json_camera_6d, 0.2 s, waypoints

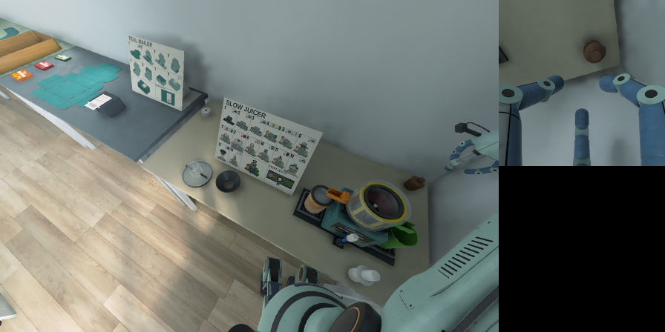R 704 -4 560, 7 52 85, 97 -25 8, 46, tips 0 -32 146, 27 16 146, -27 15 146. Base. Camera 1462, 0 -53 -85
{"arm": {"position": [0.704, -0.004, 0.560], "rotation": [-0.252, -0.818, 0.518, 0.966, -0.248, 0.077], "gripper": 0.046, "thumb": [0.000, -0.032, 0.146], "index": [0.027, 0.016, 0.146], "middle": [-0.027, 0.015, 0.146]}, "base": [0.000, 0.000, 0.000]}

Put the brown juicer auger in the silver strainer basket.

{"arm": {"position": [0.708, 0.001, 0.573], "rotation": [-0.252, -0.817, 0.518, 0.966, -0.248, 0.077], "gripper": 0.047, "thumb": [0.000, -0.031, 0.146], "index": [0.027, 0.016, 0.146], "middle": [-0.027, 0.016, 0.146]}, "base": [0.000, 0.000, 0.000]}
